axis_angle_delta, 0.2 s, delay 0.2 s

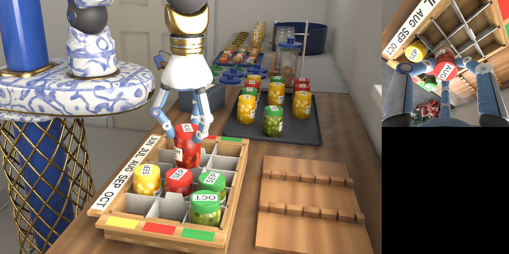R 448 -378 141, 0 0 -100, 93 36 0, 42, tips 0 -29 146, 25 15 146, -25 15 146. Base. Camera 612 -1012 427, -22 89 -39, 97 24 0

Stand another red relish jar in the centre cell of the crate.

position: 0.0 0.0 -2.2; rotation: 0.21 -0.98 0.00 0.5; gripper: 2.7; thumb: 0.0 1.6 -0.7; index: -2.0 -1.3 -0.9; middle: 2.0 -1.2 -1.0
base: 0.0 0.0 0.0
